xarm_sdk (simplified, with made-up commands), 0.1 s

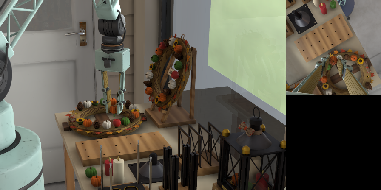R 629 -498 142, -2 0 -100, 62 79 -2, 34. Base. Camera -1123 -54 858, 89 -29 -35, -31 -95 1
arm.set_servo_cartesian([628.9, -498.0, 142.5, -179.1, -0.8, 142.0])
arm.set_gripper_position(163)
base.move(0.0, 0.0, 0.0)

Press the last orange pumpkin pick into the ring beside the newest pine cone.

arm.set_servo_cartesian([679.4, -471.6, 141.5, -180.1, -0.6, 144.0])
arm.set_gripper_position(0)
